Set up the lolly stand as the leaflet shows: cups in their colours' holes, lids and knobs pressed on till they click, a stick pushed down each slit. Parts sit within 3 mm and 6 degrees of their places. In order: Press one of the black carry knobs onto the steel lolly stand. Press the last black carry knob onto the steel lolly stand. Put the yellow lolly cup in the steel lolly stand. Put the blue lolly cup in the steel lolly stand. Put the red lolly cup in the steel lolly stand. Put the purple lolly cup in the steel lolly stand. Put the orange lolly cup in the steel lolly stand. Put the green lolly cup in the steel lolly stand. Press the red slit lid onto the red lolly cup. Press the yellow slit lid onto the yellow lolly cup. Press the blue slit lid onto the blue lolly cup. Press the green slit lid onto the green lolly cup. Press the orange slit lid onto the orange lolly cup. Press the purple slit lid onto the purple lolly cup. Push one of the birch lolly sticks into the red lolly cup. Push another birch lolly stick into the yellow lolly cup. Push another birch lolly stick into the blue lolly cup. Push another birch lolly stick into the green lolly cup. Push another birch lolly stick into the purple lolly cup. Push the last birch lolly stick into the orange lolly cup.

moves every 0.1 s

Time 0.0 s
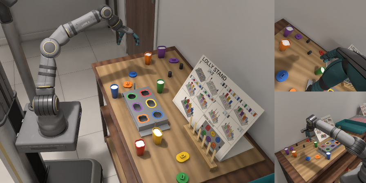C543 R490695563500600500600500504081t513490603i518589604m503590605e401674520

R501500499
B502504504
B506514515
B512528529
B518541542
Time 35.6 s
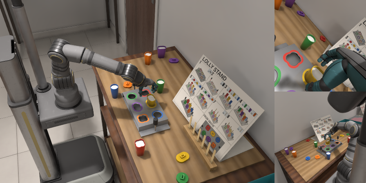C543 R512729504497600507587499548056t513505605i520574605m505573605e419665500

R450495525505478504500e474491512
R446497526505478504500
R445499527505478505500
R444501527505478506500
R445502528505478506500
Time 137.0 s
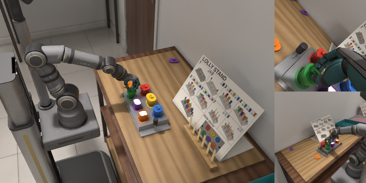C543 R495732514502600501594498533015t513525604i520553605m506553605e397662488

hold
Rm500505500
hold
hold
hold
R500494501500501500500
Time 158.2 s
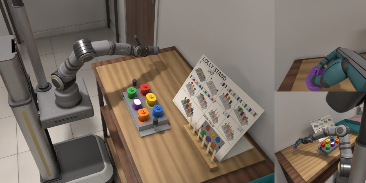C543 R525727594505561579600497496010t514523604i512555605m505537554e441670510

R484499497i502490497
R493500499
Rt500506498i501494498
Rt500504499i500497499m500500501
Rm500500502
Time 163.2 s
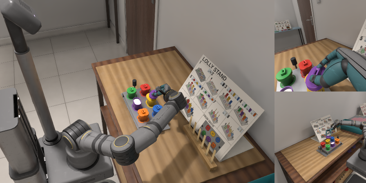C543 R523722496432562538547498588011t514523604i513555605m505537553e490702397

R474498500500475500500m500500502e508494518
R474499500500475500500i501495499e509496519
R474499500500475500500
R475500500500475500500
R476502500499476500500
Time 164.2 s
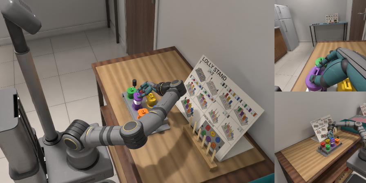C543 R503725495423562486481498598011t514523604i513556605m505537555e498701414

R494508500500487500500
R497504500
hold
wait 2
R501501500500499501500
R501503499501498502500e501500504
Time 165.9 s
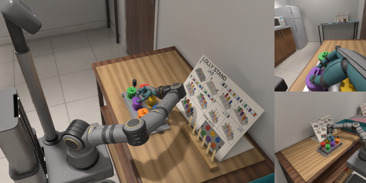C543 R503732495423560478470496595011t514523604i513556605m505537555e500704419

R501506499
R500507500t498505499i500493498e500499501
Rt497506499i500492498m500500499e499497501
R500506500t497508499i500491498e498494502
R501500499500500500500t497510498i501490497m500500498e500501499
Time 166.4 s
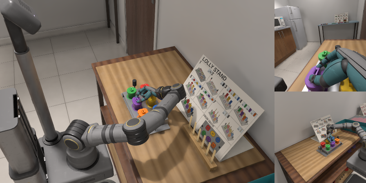C543 R503733495423560479470496595011t516523604i513555605m505537555e500703420

R500500499t498510497e501503498
hold
Rm500501499
hold
hold
R500499499500500499500t499511497i501490497
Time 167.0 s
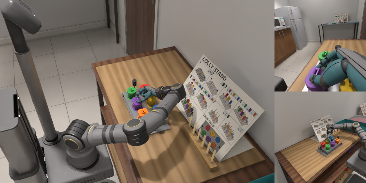C543 R503733495423560479470496595011t515523604i513555605m505538553e500704419

R500498499
hold
Rt499507499i501493499
Rt500504499i501496499m500499501
hold
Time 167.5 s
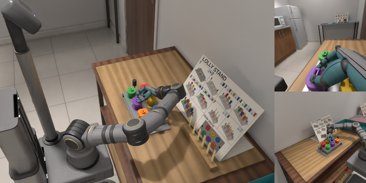C543 R503732495424561479470496595011t514523604i513555605m506538553e500703419

Rm500499502
Ri500495499
Rt500503500i500498500
Rt500501500i501500500m500500499
Rt500499500i500501500
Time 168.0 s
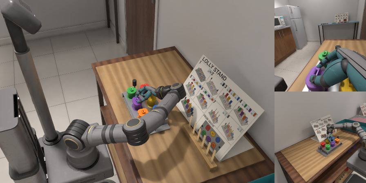C543 R503732495424561479470496595012t514522604i513557606m506537554e500703419

Rt500498500i500501500
Rt500497500i500502500
Rt500497500i500503500
Rt500496500i500503500
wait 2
Ri500501500
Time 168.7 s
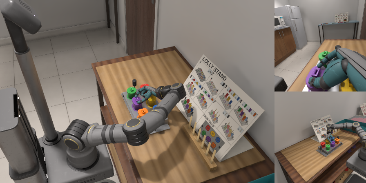C543 R503732495424561479470496595019t514517604i513561606m506537554e500703419

R500496500500501500500
R501489499500502500500
R503483497501506498500m500500502
R508482494501512495500t499500500m500500505
R514484490501518493500i500501500m500500505
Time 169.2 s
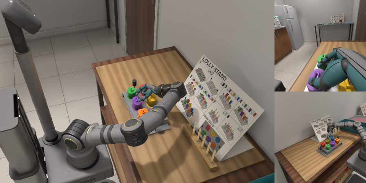C543 R504728494424563485478496597020t513517604i513561606m506537557e499701416

R520487487501521492500m500500505
R525489484501522492500m500500504
R528490482501522491500
R530491481500523491500
R531493481499523491500
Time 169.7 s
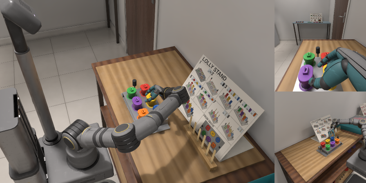C543 R515724488431572509509496600020t513517604i513562606m506537562e491694405

R532494481499523491500
R532495481498523491500
R532495481497523491500
R533495480497523492500
R533496480496523492500
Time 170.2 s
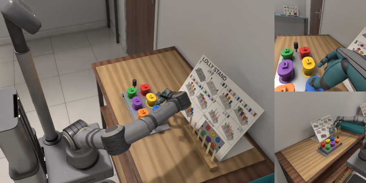C543 R528722481447580526540497591020t513517604i513562606m506537562e483688398

R534497480496523492500
R534497481495523492500
R534498481495522492500
R533498482495522493500
R532499482494523493500
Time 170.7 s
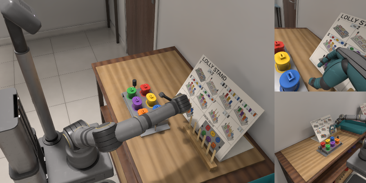C543 R543721473465587535567497574020t513517604i513562606m506537562e476682396

R532499482493523493500
R532499483493523493500
R531500483493523494500
R530501484492523495500
R528502485492523496500
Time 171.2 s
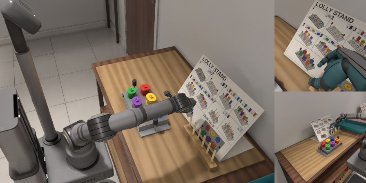C543 R556722466484593534587498549020t513517604i513562606m506537562e471675401

R526503487491523496500
R521503489492522496500
R515503493492520497500
R509503496494515497500
R505502498
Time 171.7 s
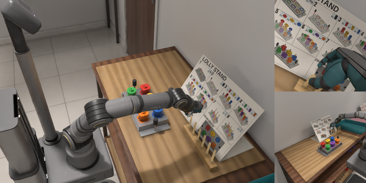C543 R563723462496596526597498524020t513517604i513562606m506537562e469669411

hold
hold
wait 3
R501503500t500505500i500494500
R501507499
R501511499500501500500i500494500
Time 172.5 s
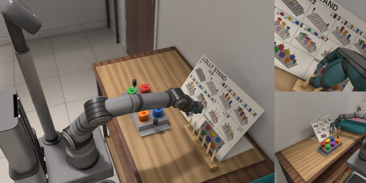C543 R564724462497597526597497522015t513520604i513558606m506537562e468668413

R501512499t500504500i500494500
R501514500t500504500i500494500
R501515500i500494500
R500513500t500504500i501493500
R500509500t500504500i501493500
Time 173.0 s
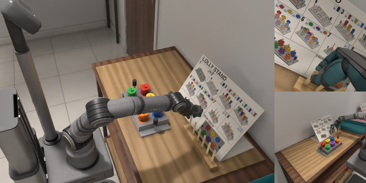C543 R564730461497597526598497521005t513525604i513550606m506537562e470669412

R500505500t500504500i501493499
Rt499504500i500494499
Rt499505500
Rt499505500
Rt500502500i500499500
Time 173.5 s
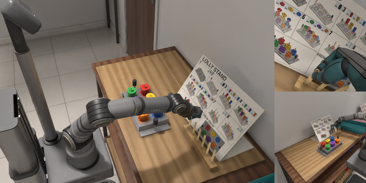C543 R564731461497597526598497521000t512531605i514543606m506537562e470669412

Rt501503498i501494498
Rt501504498i501493497m500500497
R500497500t501506498i501493498
R500484500i501496498
R500469501i501497499m500500497
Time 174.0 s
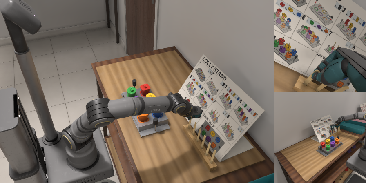C543 R564730461497597526598497521000t513530604i514541605m506537559e469669412

R495456506
R488451514
R477453525501500500500i500493498m500500498
R467459536501500499500
R460468544e462480532
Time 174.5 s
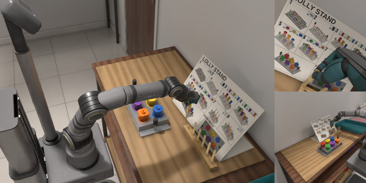C543 R558712468498596526598496521000t513531604i514541605m506537556e462664417

R457474547
R460481545500500500500t501507498i501496499e463487537
R463487541e473493522
R465491540
R462491542500500500500
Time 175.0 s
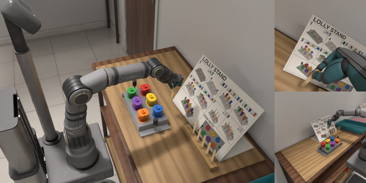C543 R542704486499596526598495521000t513531604i515541605m506537555e449659429

R458489547501500499500
R454490550
R453492552
R452497552
R455502550500500499500
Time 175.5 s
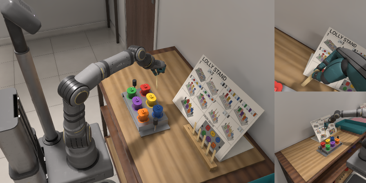C543 R524700507500596527598494520000t513531604i515541605m506537555e446658429

R461509543
R471513533
R483511519
hold
R498502501501500500500
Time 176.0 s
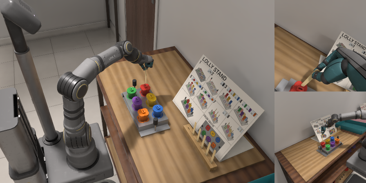C543 R513704520501596527598493520000t513531604i515541605m506537555e444658434

hold
hold
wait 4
R502500499
hold
Rt502507498
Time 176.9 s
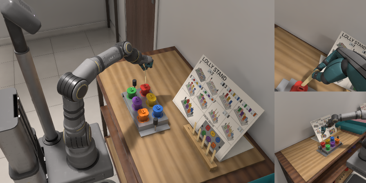C543 R513704520501596527598493520000t513531604i515541605m506537555e444658433

hold
hold
R502500499498501503500
R502502500496502505500
R503505500
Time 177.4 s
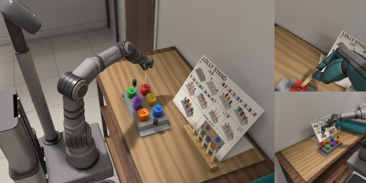C543 R513704520499597526598496519000t513531604i515542605m506537555e444658435

R502508500498501503500
R501510499
R500511499
R500508500
R501505500
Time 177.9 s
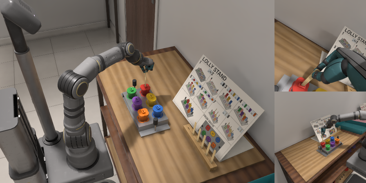C543 R513708520497597524598499519000t513531604i515542605m506537555e444658437

hold
R501500499
hold
hold
R500508500
R501518500
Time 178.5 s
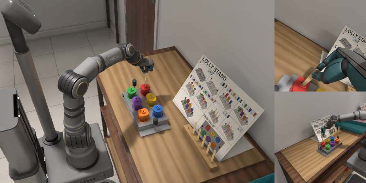C543 R513709520497597524598498519000t513531604i515542605m506537555e444658437

R501529500
R501535500
R501536499
R501534499
R501526499
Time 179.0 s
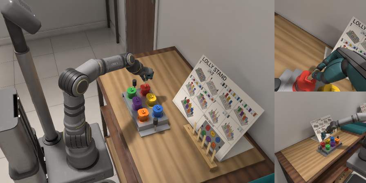C543 R513724520497597524598499519000t513531604i515542605m506537555e444658440

R500518499
R500509499
hold
hold
R501500500
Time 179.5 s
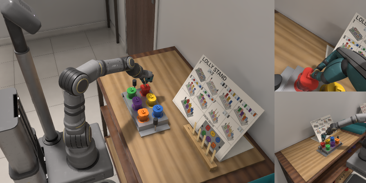C543 R513727520497597524598498519000t513531604i515542605m506537555e444659441

hold
hold
Rt501503499i500497499
Rt500501500i500501500
Rt500499500
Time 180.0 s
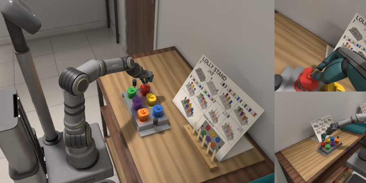C543 R513727520497597524598498519000t513530605i515542605m506537555e444659442

Rt500498500i500502500
Rt500498500i499503501
Rt500498500i499505501
Rt500492500i498515500m500500503
Ri499514500m500500505
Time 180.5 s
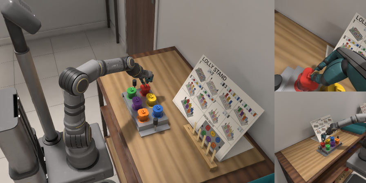C543 R513727520497597524598498519006t513524605i513549606m506537557e444659442

Rt500495500
Rt500499500i499505500
Rm500500502
hold
R501494499
R501482499m500500501
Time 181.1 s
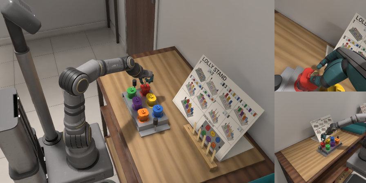C543 R513726520497597524598498519012t513522605i512557606m506537561e444659442

R507474492499500499500
R516473480498499499500
R528479466496499498500
R537485455495500498500
R543491449495500498500
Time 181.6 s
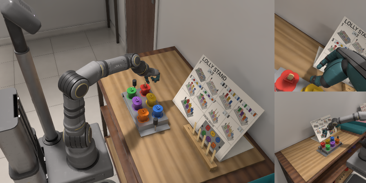C543 R522717509499598520598497519012t513522605i512557606m506537562e445658436

R545495446495500498500
R546499445495500498500
R546501445495500498500
R546502444495500498500
R546503444495499498500e506502520
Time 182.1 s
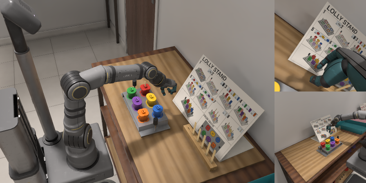C543 R538717488501599514598497520012t513522605i512557606m506537562e446658435

R546504444495499498500e510504528
R546505445495499497500
R546506445495500497500
R547508445495500497500
R543511449495500497500
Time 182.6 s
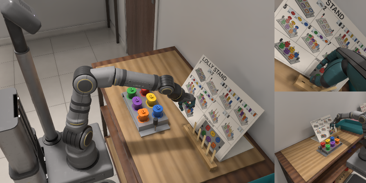C543 R559720463504600506598495521012t513522605i512557606m506537562e453661446

R537513456495500497500
R526512468496500498500
R515508482
hold
hold
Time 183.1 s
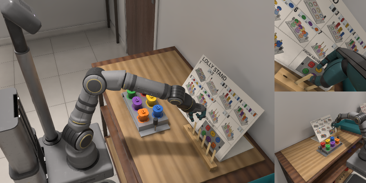C543 R567723453506600502598494521012t513522605i512557606m506537562e463664449

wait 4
R500499500
hold
hold
R500500500
hold
hold
R501507498t500506500i501493500
R502514497499500499500
R502519497t500506500i501493500
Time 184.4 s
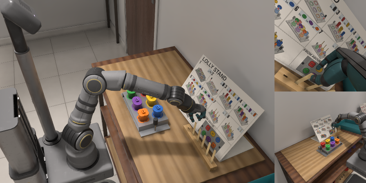C543 R567725452506600502598494521006t513526605i513552606m506537562e463664449

R501519499t500506500i501493500
R500515499t500506500i501493500
R500510500t500506500i501493499
Rt500506500
R501502500t500504498i500494498
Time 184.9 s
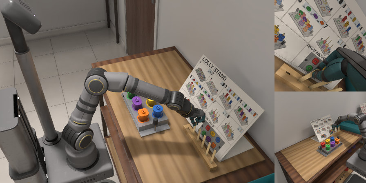C543 R567731452507600501598493521000t513532605i514544606m506537562e464665449

Rt501507497i501493497m500500498
Rm500500497
Ri501494498
R500497500t501506498m500500497
R500484500
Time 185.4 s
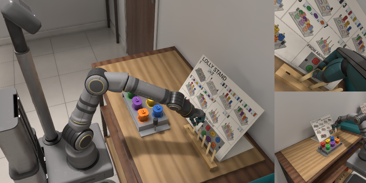C543 R567731452507600501598493521000t512533604i514544606m506537559e464665449

R499469501
R494455506m500500498
R486451512
R474454524
R464462534e465487485
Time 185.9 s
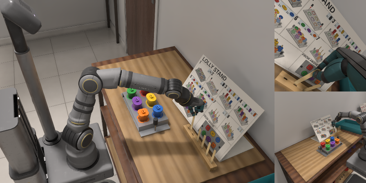C543 R564715456507600501598493521000t512533605i514543605m506537556e458662447

R457470542
R453478546500499501500
R452484547
R451488548
R451490548
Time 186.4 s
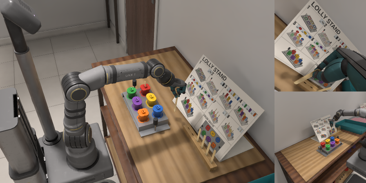C543 R545706475506600501597494522000t512533605i514543605m506537556e447658431

R451491548
R450493549
R451496548
R456500543500499501500
R464504535
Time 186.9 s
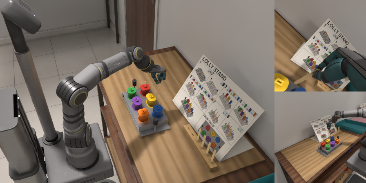C543 R525703495507600501597493522000t512533605i514543605m506537556e445658427

R478504522
R489503511
hold
hold
hold
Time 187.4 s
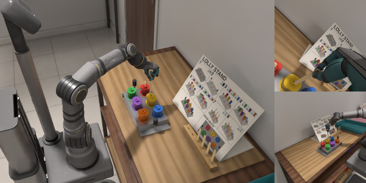C543 R519705501506600501597494523000t512533605i514543605m506537556e445658429

hold
hold
hold
R502500499
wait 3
R501500499501501499500
R501500499502502497500
R501501499502502496500
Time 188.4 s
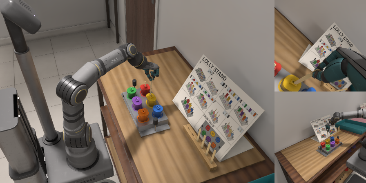C543 R520705500507600502597493522000t512533605i514543605m506537556e445658428

R501502499502502496500
R501504499
R501507499
R501510500
R501511500
